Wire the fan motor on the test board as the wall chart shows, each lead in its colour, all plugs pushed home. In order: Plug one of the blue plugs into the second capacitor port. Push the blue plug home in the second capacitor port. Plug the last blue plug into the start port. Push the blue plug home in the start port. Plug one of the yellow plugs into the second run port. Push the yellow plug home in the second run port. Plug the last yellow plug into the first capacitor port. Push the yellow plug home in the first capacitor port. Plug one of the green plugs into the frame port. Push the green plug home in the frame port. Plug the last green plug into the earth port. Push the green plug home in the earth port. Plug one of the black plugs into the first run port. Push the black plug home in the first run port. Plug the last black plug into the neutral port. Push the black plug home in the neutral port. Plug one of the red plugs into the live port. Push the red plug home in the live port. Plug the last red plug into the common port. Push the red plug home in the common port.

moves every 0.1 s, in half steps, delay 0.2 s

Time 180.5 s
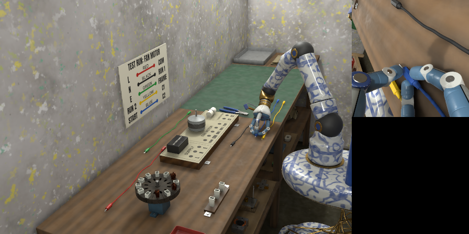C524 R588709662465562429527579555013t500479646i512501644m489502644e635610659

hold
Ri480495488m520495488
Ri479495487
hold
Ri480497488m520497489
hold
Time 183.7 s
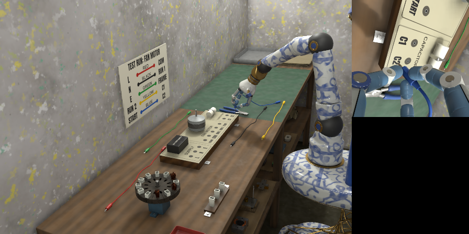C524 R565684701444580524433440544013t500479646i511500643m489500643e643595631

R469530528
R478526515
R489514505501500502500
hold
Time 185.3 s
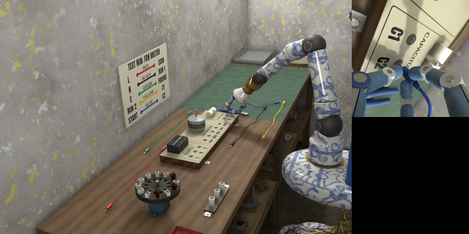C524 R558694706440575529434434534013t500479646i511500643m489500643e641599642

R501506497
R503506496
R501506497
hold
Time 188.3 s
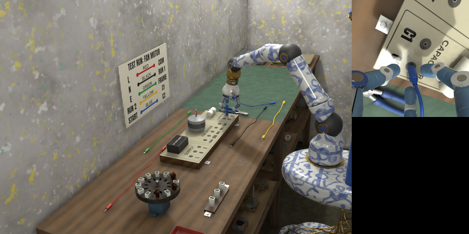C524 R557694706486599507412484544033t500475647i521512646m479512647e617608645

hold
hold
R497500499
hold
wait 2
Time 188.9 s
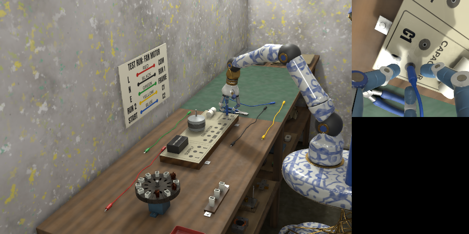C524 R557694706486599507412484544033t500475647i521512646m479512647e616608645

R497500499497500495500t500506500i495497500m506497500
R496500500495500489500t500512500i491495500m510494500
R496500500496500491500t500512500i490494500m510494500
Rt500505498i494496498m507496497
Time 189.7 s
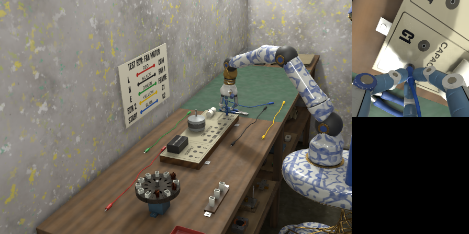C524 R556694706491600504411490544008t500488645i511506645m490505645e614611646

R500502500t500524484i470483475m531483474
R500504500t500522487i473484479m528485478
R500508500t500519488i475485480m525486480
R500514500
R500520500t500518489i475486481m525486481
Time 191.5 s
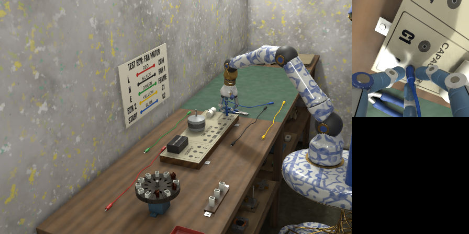C524 R557694706488599506411487544023t500480647i517510647m483509647e616609645

R544442481510498515500t500501500m501499500
R547428486504494498500
R555424503497486475500
R564430522494478456500
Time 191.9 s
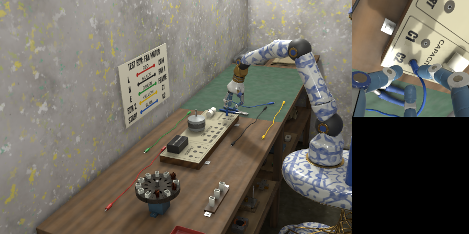C524 R563685703476596513413473542026t500479646i518510646m482510646e628600636

R565464553495472447500
R564504578495472444500
R563528590495472443500
R560536589495472443500
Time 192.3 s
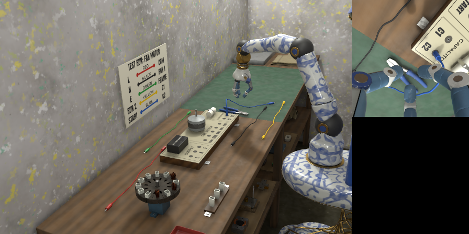C524 R577674710503600509404500526025t500480647i518510646m482510646e622605643

R560540587495472444500
R561544586497472444500
R560546584497470444500
R558548583497470444500
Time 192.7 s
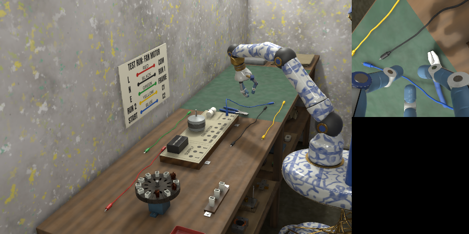C524 R591681728539592509408539506025t500480647i518510646m482510646e611621658

R560550584497470444500
R561552580497472448500
R552548566501480464500
R540542550502490481500
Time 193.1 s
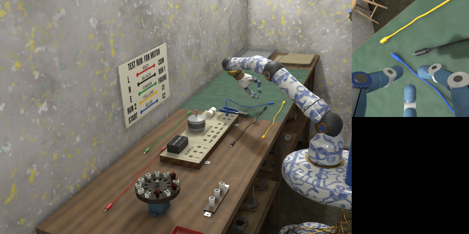C524 R605691746568571518430570486025t500480647i518510646m482510646e604639668

R529534533
R518526520500498496500
R509514509
hold
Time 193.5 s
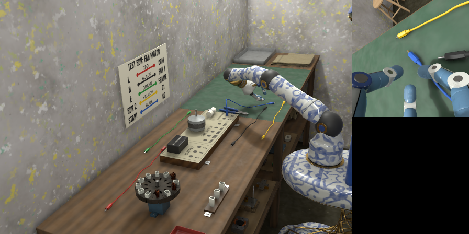C524 R613699756575562522440578482025t500480647i518510646m482510646e605647673

hold
hold
R518506496501496502500
R537514493500490504500
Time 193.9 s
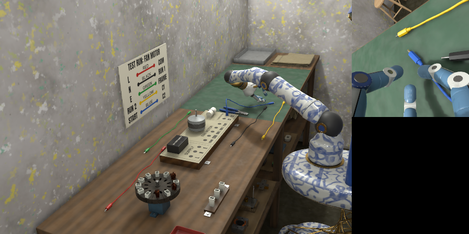C524 R613700757576561523441579482025t500480647i518510646m482510646e605647673

R544522494498490505500
R540530501498492505500
R529530504
R518524505
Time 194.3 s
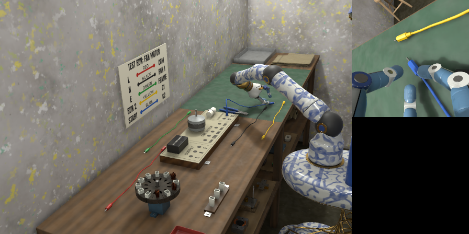C524 R621705756572564527440577478025t500480647i518510646m482510646e608638670

R506514504
hold
Ri500503501m499503501
Rm499504501
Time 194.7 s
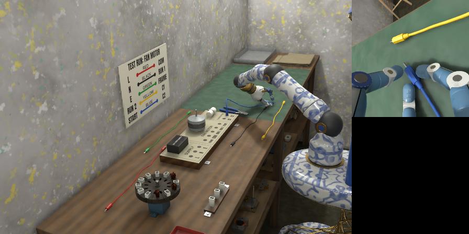C524 R623707756572564527440577478023t500480647i517508646m483508646e608638671

Ri490496501m510496501
Ri484493493m516493493
Ri486494493m515494493
R500502500i490498495m511498495
Ri490501497m509502497
hold
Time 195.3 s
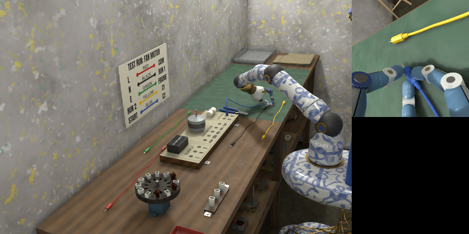C524 R624708757572564527440577477013t500480647i512502645m489502644e608639671

Rm509500496
hold
hold
hold
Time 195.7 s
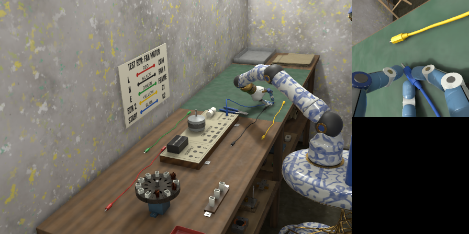C524 R624708757572564527440577477014t500480647i512504646m489504645e608639671

Ri481493488m519492487
Ri480492487
Ri481493488m519493488
Ri481497490m518498490
Ri481499491m518499491
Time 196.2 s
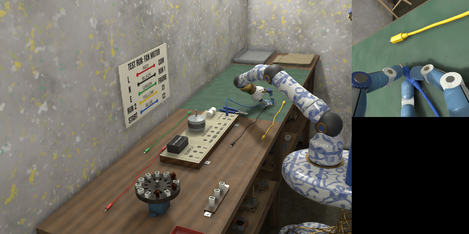C524 R623708757572564527440577477012t500480647i512500644m489500643e608639671

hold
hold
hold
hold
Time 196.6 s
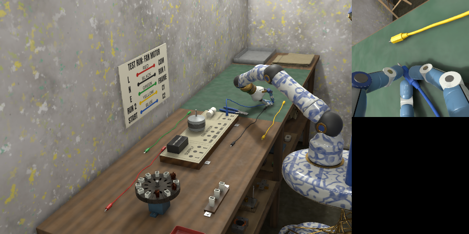C524 R623708757572564527440577477012t500480647i512500644m489500643e608639671

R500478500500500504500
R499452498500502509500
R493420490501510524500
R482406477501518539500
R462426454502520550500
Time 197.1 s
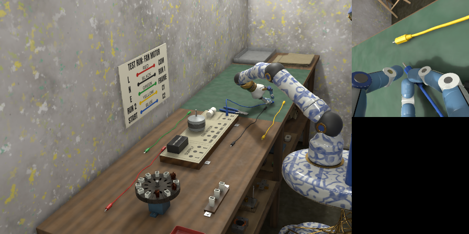C524 R623702756569568526436574478005t500480647i506500642m495500641e611632669

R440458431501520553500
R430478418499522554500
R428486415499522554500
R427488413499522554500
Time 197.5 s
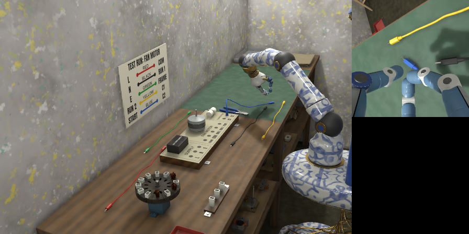C524 R613689745544587520412547490005t500480647i506500642m495500641e620617660

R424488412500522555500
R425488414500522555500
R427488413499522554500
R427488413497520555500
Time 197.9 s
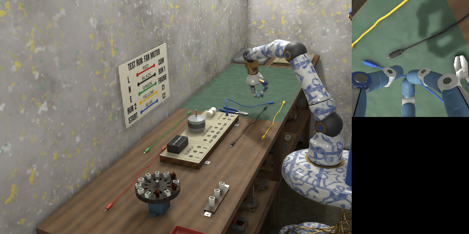C524 R597687727511598517401510505005t500480647i506500642m495500641e629604647

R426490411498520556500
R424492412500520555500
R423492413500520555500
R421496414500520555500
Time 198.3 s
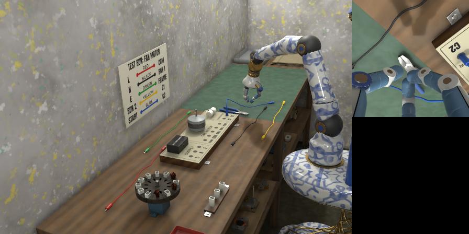C524 R580685708476595518406472519005t500480647i506500642m495500641e638597633

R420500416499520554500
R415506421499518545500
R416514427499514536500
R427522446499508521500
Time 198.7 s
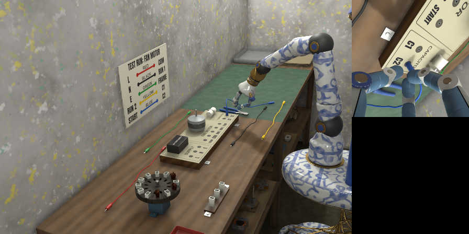C524 R563684691445580525426440531005t500480647i506500642m495500641e643594623

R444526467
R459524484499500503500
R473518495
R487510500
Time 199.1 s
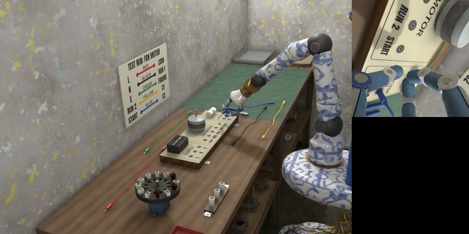C524 R549689682438573528436432535005t500480647i506500642m495500641e638595626

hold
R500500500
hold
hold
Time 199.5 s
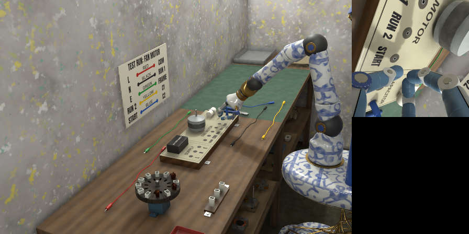C524 R546691681438573528436432535005t500480647i506500642m495500641e637595628

R500476500500496496500i506507503m492508504
R504452505501494488500i513510505m487510506
R518440518502488472500
R532440540502484457500m492505503
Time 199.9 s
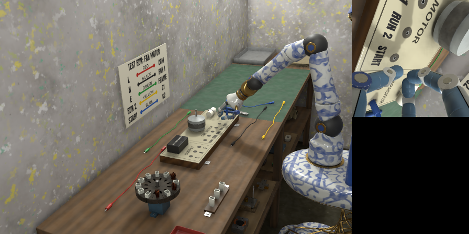C524 R546687681438574526434433534008t500480647i507503643m492503642e637595624

R549456561503482447500
R561478575504478443500i501501500
R566494582503476441500
R569500582501476442500i499500500
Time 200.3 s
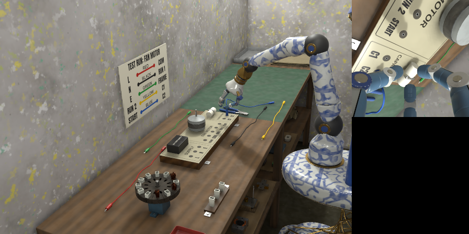C524 R554677690460589521414455523025t500480647i518510647m482510647e634596626

R567500579501476442500
R564502578503476441500e438540550
R564504578503476441500e437544548
R564504578501476442500
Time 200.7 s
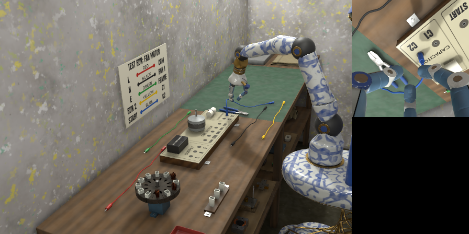C524 R569677707496598518400495506025t500480647i518510647m482510647e622603637

R566506577501474442500
R566510577501474442500
R565514575503474441500
R565520575503476441500
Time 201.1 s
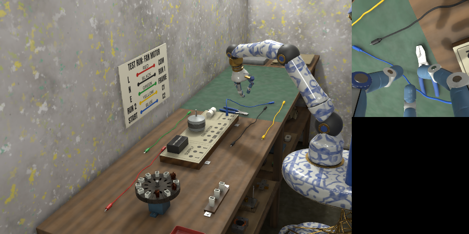C524 R584677723532592522407535489025t500480647i517510647m482510647e612613647

R562534574502476444500
R562550572502474444500
R553560559502480457500
R541560543500488478500
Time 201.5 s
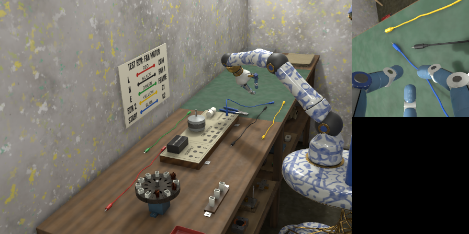C524 R599681739562572531432569476025t500480647i517510647m482510647e604624655

R531552527500496491500
R520540515
R510524506500498500500
hold
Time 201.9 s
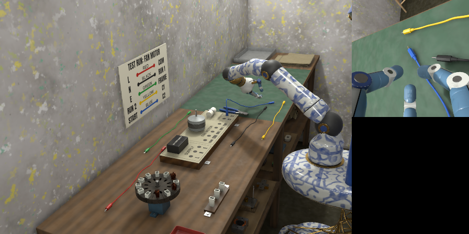C524 R607692748570561536446579472025t500480647i517510647m482510647e602630659

hold
hold
R514510506500506500500
R532520516500514500500
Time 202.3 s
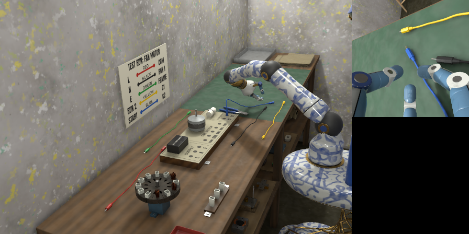C524 R608694748570561537446579471025t500480647i517510647m482510647e602630659

R551536529500524500500
R562546537500528500500
R557548535500520500500
R542540527
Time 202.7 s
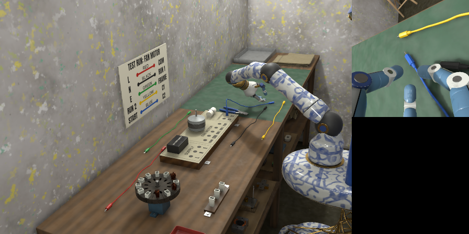C524 R615700752574561527443579478025t500480647i517510647m482510647e604639668

R524530517
R514522511
R507512505m500501500
hold
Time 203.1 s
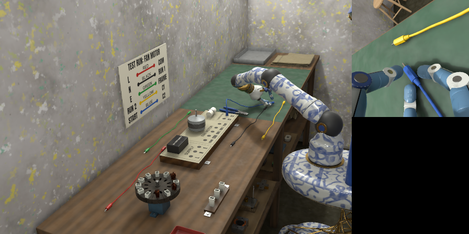C524 R623707757576561523441579482023t500480647i517508646m483508646e606645673

Ri501505501m499505502
hold
Ri489497500m510497501
Ri482493491m519493490
Ri484494492m517494490
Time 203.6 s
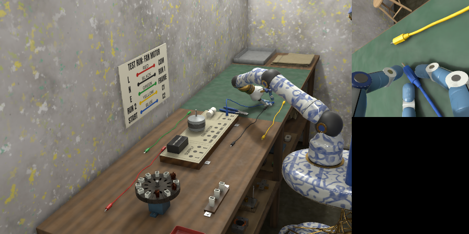C524 R623708758575561523441579482021t500480647i517506646m484506645e606645673

Ri488499493m514499492
Rm512502494
Ri487501495m512502495
hold
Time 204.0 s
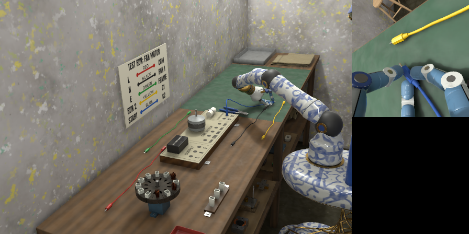C524 R624708758576561523441579482013t500480647i513502644m490502643e606645673

hold
hold
hold
Ri481494489m518493490
Ri480494488m518493489
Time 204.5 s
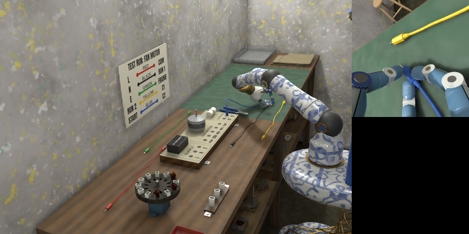C524 R624708758576561523441579482013t500480647i512503645m490503644e606645673

hold
R500500500i481497490m518498490
hold
Rm518499491
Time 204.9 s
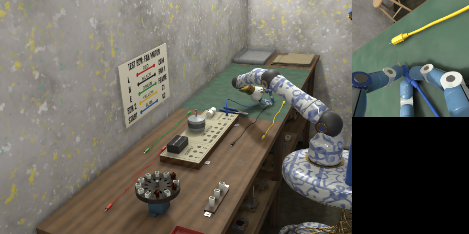C524 R624708758575561523441579482012t500480647i512501644m489500643e606645673

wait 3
R500492500
R500486500
R500480500
R500478500
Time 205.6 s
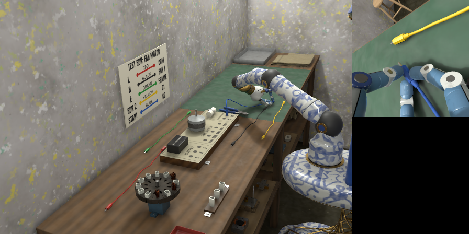C524 R624707758575561523441579482012t500480647i512501644m489500643e606644673

R500474500
R500470500
R500480500
hold
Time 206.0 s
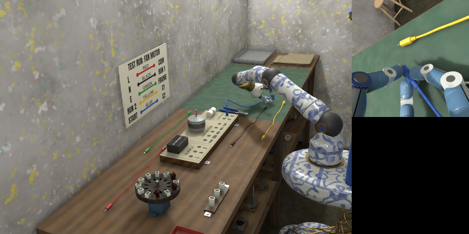C524 R624702758575561523441579482012t500480647i512501644m489500643e607642672

hold
R499476498500502504500
R494452492502504513500
R474440468503510530500
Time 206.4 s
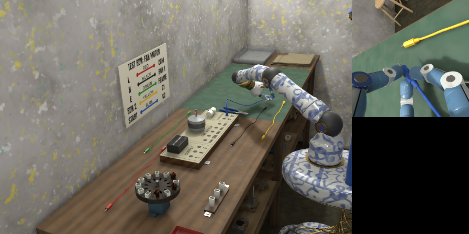C524 R624700758575562523440578482012t500480647i512501644m489500643e607641672

R450446442505516547500
R433460421505520556500
R426476411504520558500
R424486408504520558500
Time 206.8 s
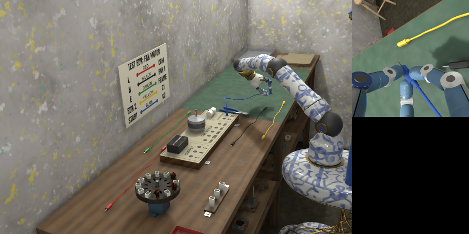C524 R614689747556581519419558492012t500480647i512501644m489500643e612625663

R424486408504520558500
R422486407502520559500
R422486407503520561500
R423488408503520561500
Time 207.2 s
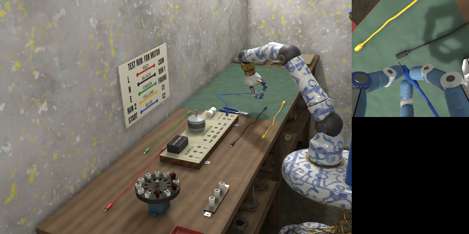C524 R597687728521596517402521505012t500480647i512501644m489500643e622608649

R424488406503520561500
R422488407502520559500
R422490407502520559500
R417494407503518561500
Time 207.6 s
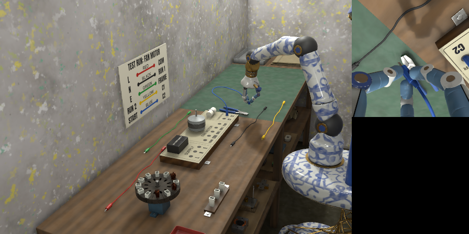C524 R580685708482596520404478520012t500480647i512501644m489500643e633598633

R414498408504518560500
R411506412504518554500
R410512419501514544500
R424520439501508526500
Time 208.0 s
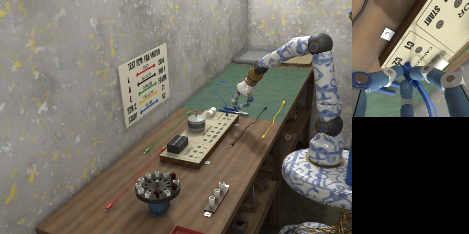C524 R561684690449581528424442530012t500480647i512501644m489500643e641594622

R441526460
R456526481
R471522494
R486512498499500503500
